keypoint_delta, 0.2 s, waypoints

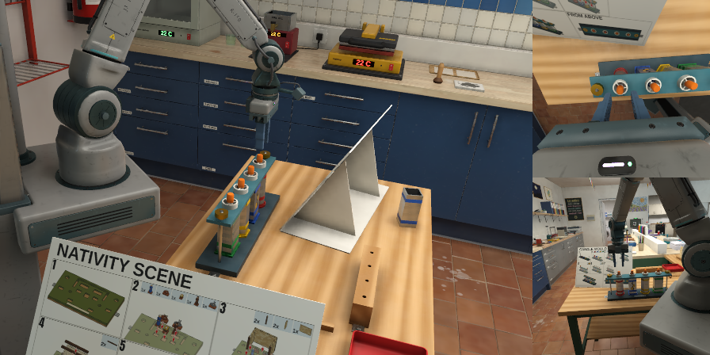R 28 508 1221, 1 100 0, -26 1 -97, 34. Base. Camera 714, 3 45 89, 100 -8 0

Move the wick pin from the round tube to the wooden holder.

R499506501501499500500499500 B500500500
